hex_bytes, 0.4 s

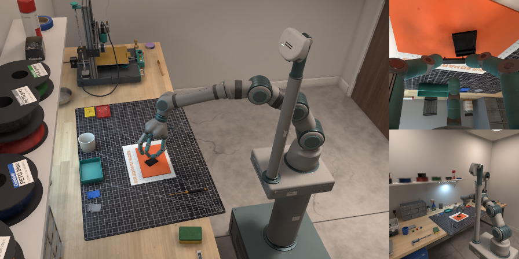R -178 1317 1382, -35 88 -31, 15 -28 -95, 41, tips 0 -32 179, 27 16 179, -24 14 177. Camera 1379, 3 64 76, 100 -4 0

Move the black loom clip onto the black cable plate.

8678D588B67B698687DB98008008008127F6802800800800
